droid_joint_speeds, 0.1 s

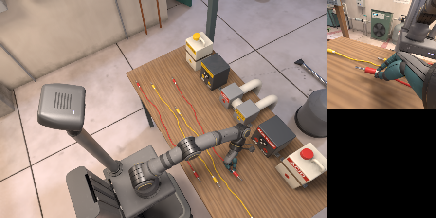R joints 7 59 5 58 147 -104 16, 479 -161 909, -3 -59 -81, -100 5 0, 0, tips 12 32 105, 14 48 106, 5 37 53. Torso joints 539. Base. Camera 120 -319 2106, 16 48 -86, 88 -47 -10

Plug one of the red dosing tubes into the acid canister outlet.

[0.05, -0.36, 0.00, 0.58, -0.44, 0.59, -0.45, 0.99, 0.000, 0.000, 0.000, 0.000, 0.000, 0.000, 0.000, -0.008, 0.009, 0.000, 0.000, 0.000, 0.00]
